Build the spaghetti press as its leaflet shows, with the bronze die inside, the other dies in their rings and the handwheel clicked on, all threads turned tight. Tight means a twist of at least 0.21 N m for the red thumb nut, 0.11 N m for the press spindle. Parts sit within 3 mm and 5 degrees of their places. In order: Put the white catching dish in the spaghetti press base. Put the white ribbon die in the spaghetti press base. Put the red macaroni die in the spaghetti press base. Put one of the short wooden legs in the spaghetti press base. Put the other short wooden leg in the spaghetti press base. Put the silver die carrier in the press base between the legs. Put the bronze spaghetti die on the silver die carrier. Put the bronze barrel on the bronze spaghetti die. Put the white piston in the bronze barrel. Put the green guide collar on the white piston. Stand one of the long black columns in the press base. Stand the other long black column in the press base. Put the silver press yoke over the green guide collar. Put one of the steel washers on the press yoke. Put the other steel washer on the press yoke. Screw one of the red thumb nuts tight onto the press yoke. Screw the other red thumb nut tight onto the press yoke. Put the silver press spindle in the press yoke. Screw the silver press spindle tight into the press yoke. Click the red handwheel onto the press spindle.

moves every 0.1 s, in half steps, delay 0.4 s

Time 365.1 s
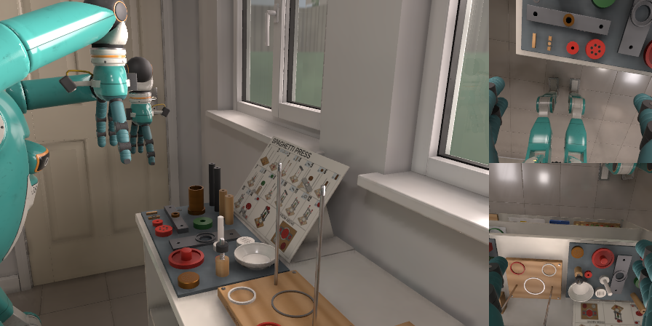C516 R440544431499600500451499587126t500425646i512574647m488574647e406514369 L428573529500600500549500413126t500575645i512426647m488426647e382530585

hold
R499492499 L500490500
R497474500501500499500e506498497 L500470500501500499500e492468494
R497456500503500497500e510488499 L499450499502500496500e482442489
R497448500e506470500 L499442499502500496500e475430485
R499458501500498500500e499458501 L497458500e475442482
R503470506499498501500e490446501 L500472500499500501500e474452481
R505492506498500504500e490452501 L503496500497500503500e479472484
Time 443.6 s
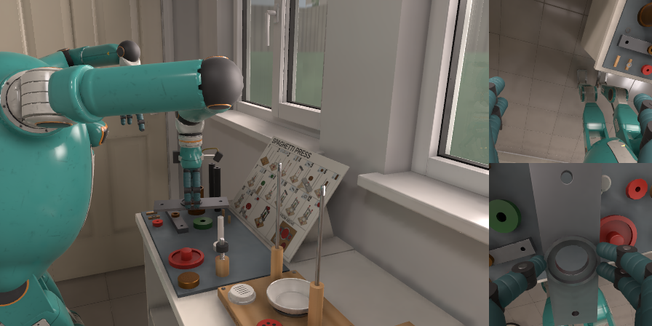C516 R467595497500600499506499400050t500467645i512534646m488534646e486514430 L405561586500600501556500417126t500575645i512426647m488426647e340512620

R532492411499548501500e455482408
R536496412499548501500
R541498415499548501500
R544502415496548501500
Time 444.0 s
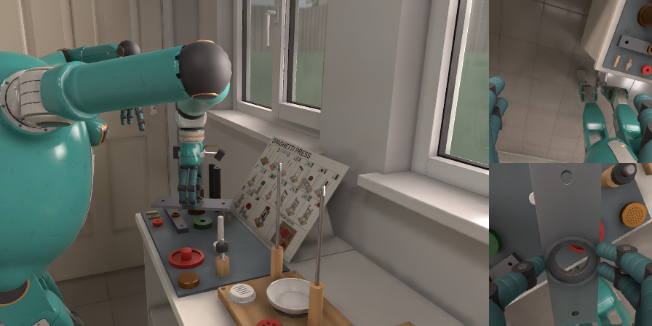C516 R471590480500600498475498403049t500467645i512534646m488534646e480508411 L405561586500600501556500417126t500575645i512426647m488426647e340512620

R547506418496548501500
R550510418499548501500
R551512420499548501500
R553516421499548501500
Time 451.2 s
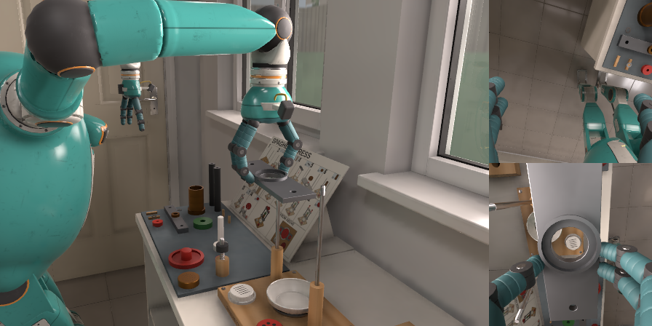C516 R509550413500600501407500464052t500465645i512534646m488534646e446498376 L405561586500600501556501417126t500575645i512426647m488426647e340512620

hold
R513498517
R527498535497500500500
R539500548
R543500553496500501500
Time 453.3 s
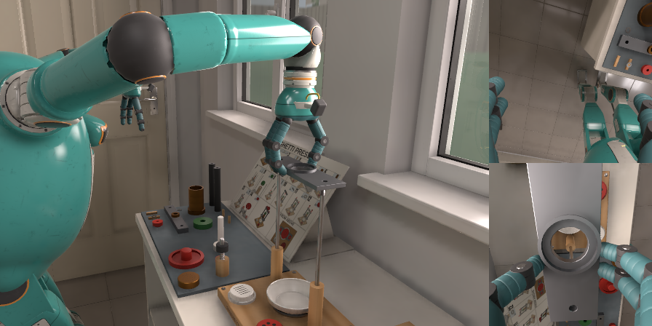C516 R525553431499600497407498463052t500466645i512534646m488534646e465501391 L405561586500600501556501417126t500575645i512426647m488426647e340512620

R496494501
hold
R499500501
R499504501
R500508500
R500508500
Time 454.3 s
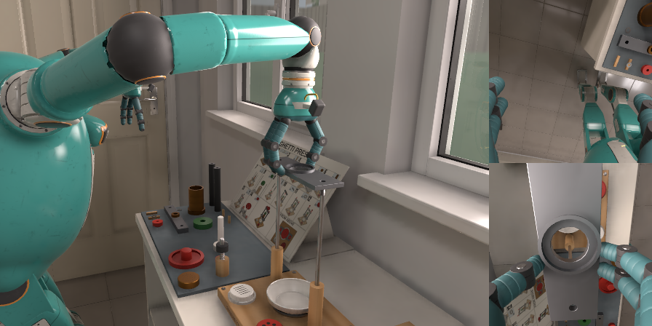C516 R524554431499600497407498463052t500466645i512534646m488534646e464502390 L405561586500600501556501417126t500575645i512426647m488426647e340512620

R507510502494500517500
R508514500494500514500
R506512497495500507500e514498515
R503510500t500530490i500474493m500475493
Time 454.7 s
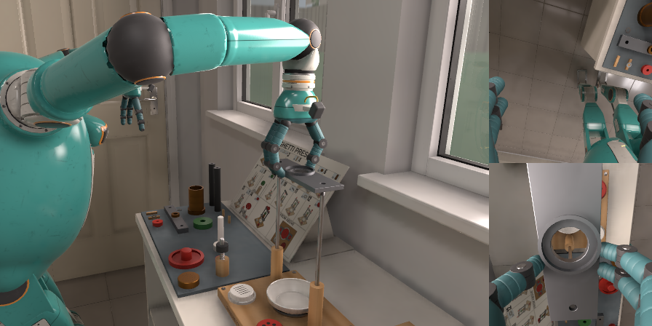C516 R524555431497600496407495464052t500466645i512534646m488534646e466502392 L405561586500600501556501417126t500575645i512426647m488426647e340512620

R501508501
R501510504
R500506506
R497506503505500493500
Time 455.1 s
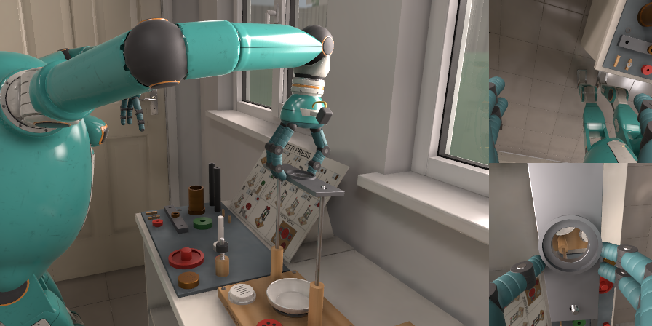C516 R525557431489599493408488464052t500466645i512535646m488535646e469502395 L405561586500600501556501417126t500575645i512426647m488426647e340511620

R496508498506500486500
hold
R499500499502500496500
hold
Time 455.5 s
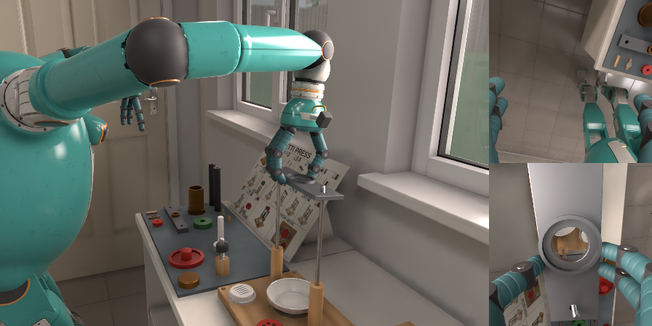C516 R524559431490599493408488464052t500466645i512535646m488535646e468503394 L405561586500600501556501417126t500575645i512426647m488426647e340511620

R500498500
R500502500
R500520500
R500542500
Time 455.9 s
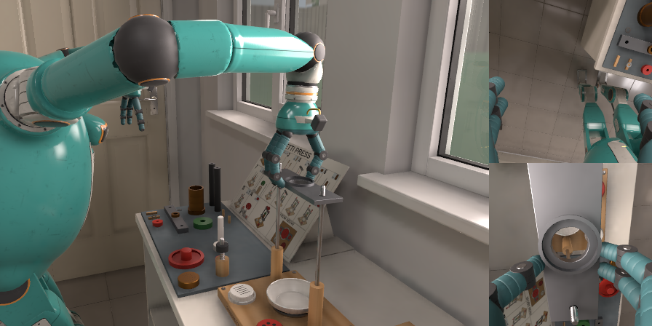C516 R524560431496600496407495464052t500466645i512534646m488534646e466502392 L405561586500600501556501417126t500575645i512426647m488426647e340511620

R501560499
R501568499501500499500
R500570500
R500572500501500499500
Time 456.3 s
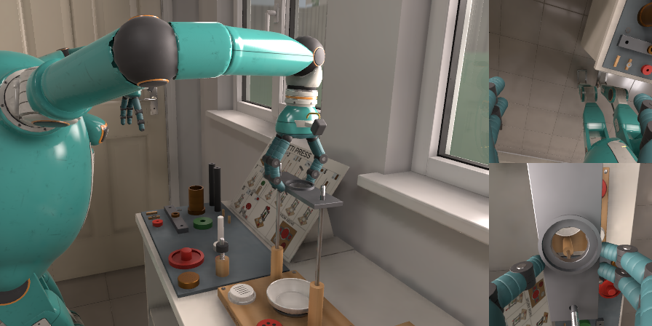C516 R524565431496600496407495464052t500466645i512534646m488534646e466503392 L405561586500600501556501417126t500575645i512426647m488426647e340511620

R500572500501500499500
R501572499
R500572500502500496500
R501570499e512512510
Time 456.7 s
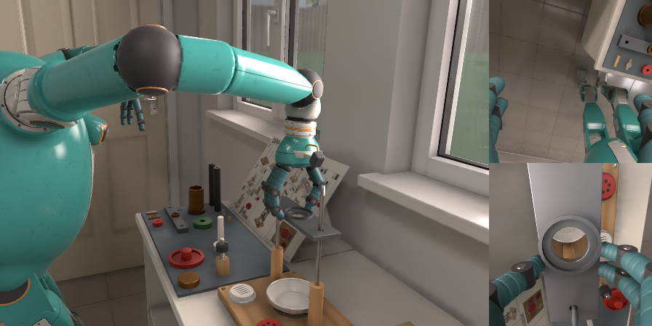C516 R525580431497600496407495463052t500466645i512534646m488534646e467506392 L405561586500600501556501417126t500575645i512426647m488426647e340511620

R501558499e514514512
R501544499e510516507
R501522499e503506503
hold
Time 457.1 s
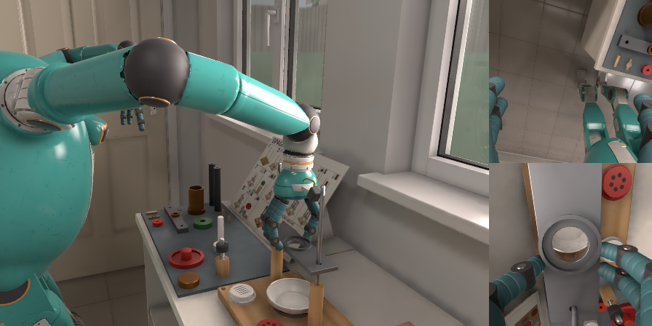C516 R525597430498600497407497463052t500466645i512535646m488535646e470510393 L405561586500600501556501417126t500575645i512426647m488426647e340511620

R501502499500500500500
hold
R501502499t500523494i500480495m500480495
Rt500508499i500493499m500493499
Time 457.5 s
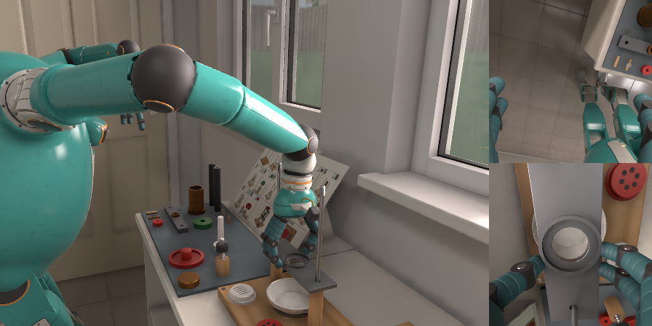C516 R525601430499600497407498463052t500466645i512535646m488535646e471511394 L405560586500600501556501417126t500575645i512426647m488426647e340511620

R501500499t500499500i500501500m500501500
Rt500498500i500502500m500502500
R501496499t500497500i500503500m500503500
R500482500t500497500i500503500m500503500
R497468500t500497500
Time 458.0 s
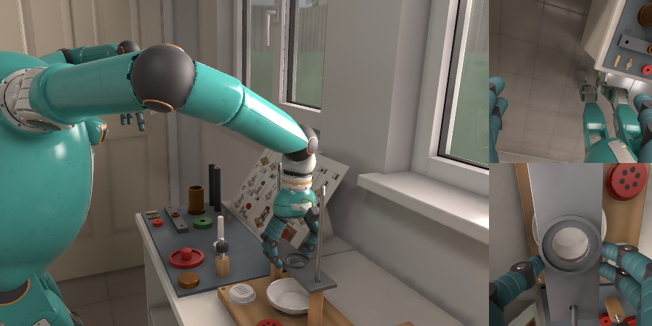C516 R525601430499600497407498463054t500465645i512536647m488536646e471512394 L405561586500600501556500417126t500575645i512426647m488426647e340511620

R480472494i500501500m500501500
R461484487t500498500
R434490479500496500500
R410492474501490501500
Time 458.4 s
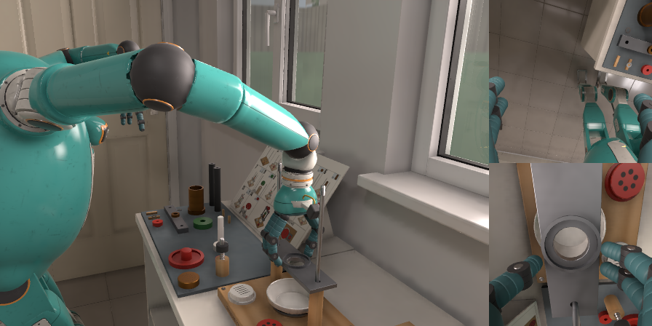C516 R525598430499600497407498463061t500462645i512539647m488539646e470510394 L405561586500600501556501417126t500575645i512426647m488426647e340511620

R396492471503480500500
R392494472503472500500
R395498480503468500500
R398504493503468500500
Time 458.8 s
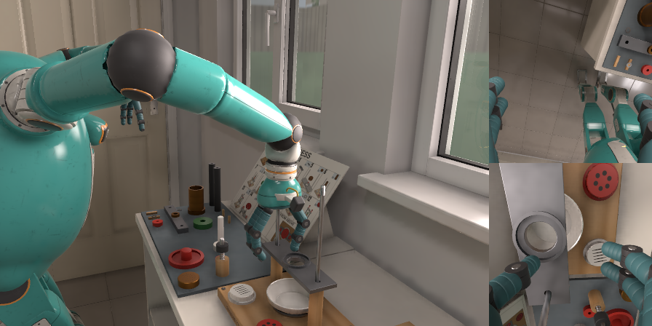C516 R512595426499600497408498460063t500460645i512539647m488539646e461505386 L405561586500600501556501417126t500575645i512426647m488426647e340511620

R405510518503468503500e462490483
R415518541503470503500
R434528564503470500500
R449536577503472500500
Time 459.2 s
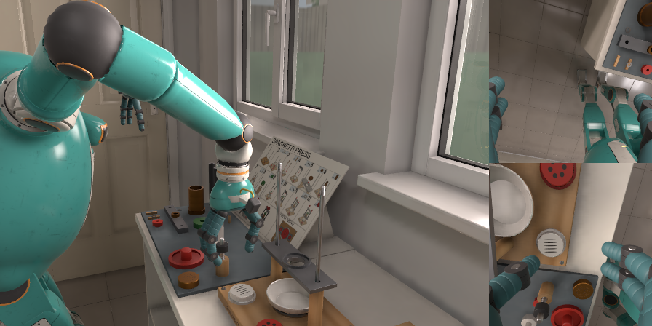C516 R487595423501600498421500439063t500460645i512539647m488539646e447498377 L405561586500600501556500417126t500575645i512426647m488426647e340511620

R463548583501482501500
R474552581
R483544564
R488532546
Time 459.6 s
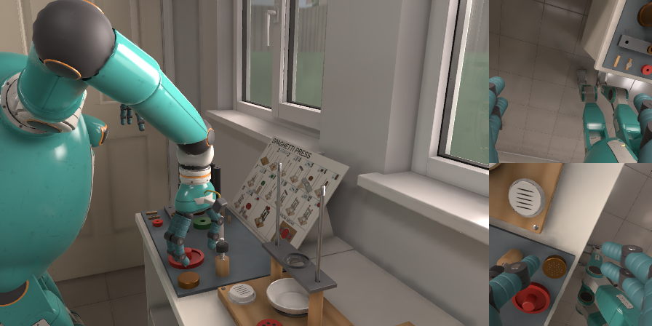C516 R475601435501600500434500424063t500460645i512539647m488539646e451501379 L405561586500600501556501417126t500575645i512426647m488426647e340512620

R493516522
hold
hold
R499518499501498501500
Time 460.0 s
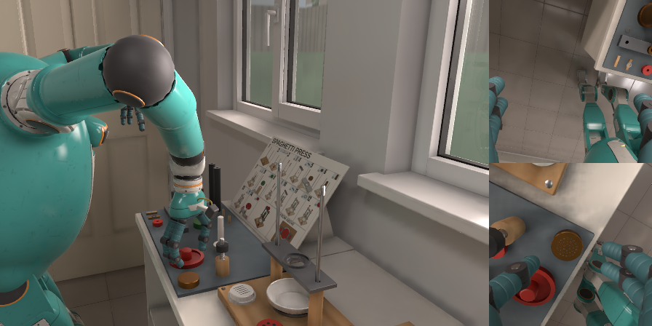C516 R471610450500600500437500423063t500460645i512539647m488539646e466511389 L405561586500600501556501417126t500575645i512426647m488426647e340512620

R497538500
R497550500501498501500
R500552500e519524518
R500546500
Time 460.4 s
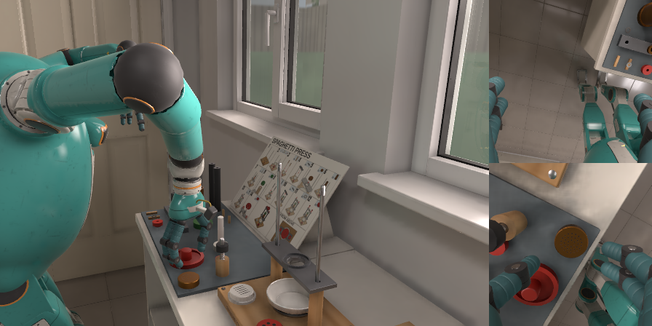C516 R471613450500600500437500422063t500460645i512539647m488539646e467512389 L405561586500600501556501417126t500575645i512426647m488426647e340512620

R501534501
R499520501
hold
hold
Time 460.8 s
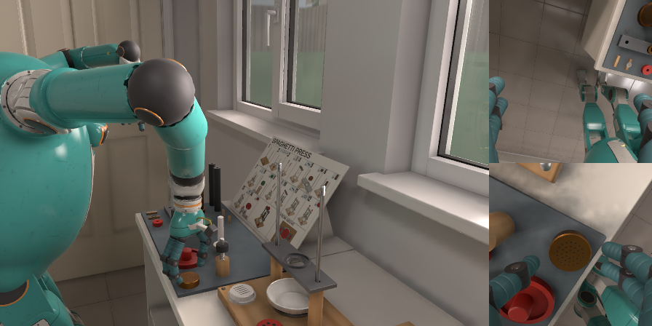C516 R471623450499600500438500422063t500460645i512539647m488539646e471517393 L405561586500600501556501417126t500575645i512426647m488426647e340512620

hold
Rt500505500i500495500m500495500
hold
Rt500505500i500495500m500495500
Rt500505500i500495500m500495500
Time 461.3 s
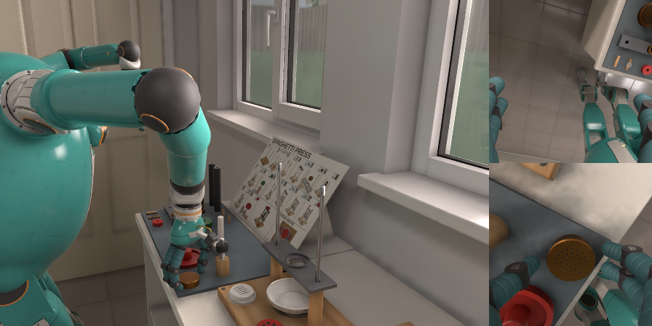C516 R471625450499600500438500422062t500460645i512539647m488539646e471519394 L405561586500600501556501417126t500575645i512426647m488426647e340512620

Ri500495500m500495500
Rt500504500i500495500m500495500
Rt500504500i500495500m500495500
Rt500504500i500495500m500495500
Rt500499500i500499500m500499500
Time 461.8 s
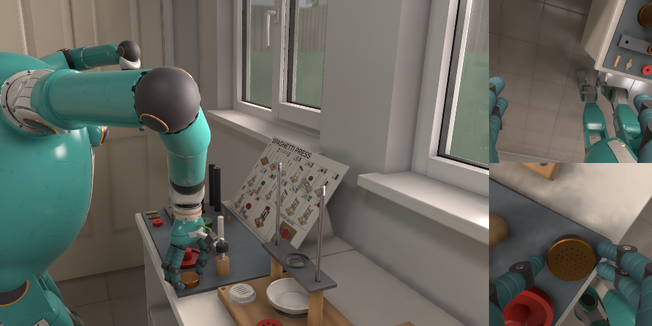C516 R471625450499600500438500422049t500467645i512532647m488532646e471519394 L405561586500600501556501417126t500575645i512426647m488426647e340512620

Rt500504499i500497499m500497499
Rt500510498i500493498m500493498
Rt500514497i500490498m500490498
R500488500
R500466497t500513497i500489498m500490498
R504438496
R507414493
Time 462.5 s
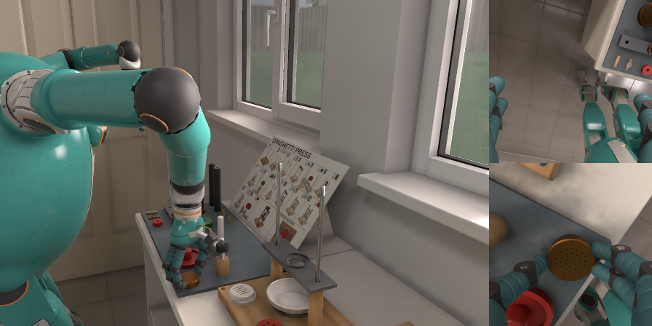C516 R471625450499600500438500422041t500470645i512528646m488528646e471519394 L405561586500600501556501417126t500575645i512426647m488426647e340512620

R512406489499500499500
R519412482
R529422476
R538434467
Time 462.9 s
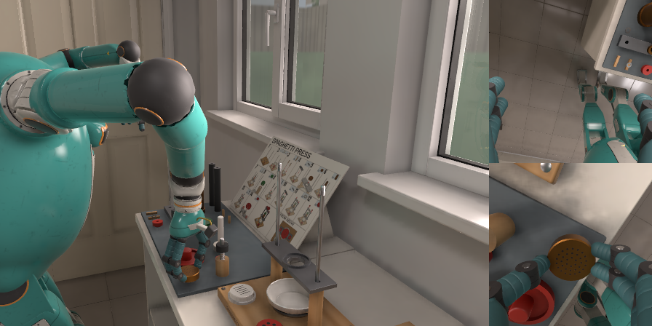C516 R471616450499600501438500422040t500471645i512528647m488528646e467512389 L405561586500600501556501417126t500575645i512426647m488426647e340512620

R551442458
R563446447
R569448442
R572448439499500499500
